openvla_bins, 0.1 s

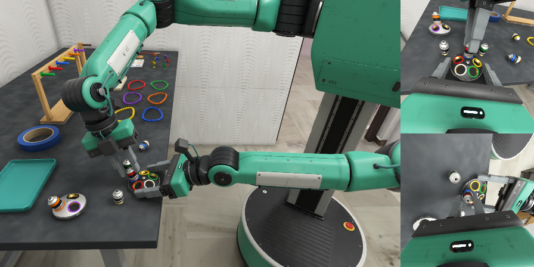R -179 90 615, 29 82 49, 95 -32 -3, 27. L -137 120 627, -92 22 33, 16 -55 82, 79. Camera 471, 4 -83 -56

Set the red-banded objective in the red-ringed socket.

128 128 128 126 125 127 29 128 128 128 128 128 128 162
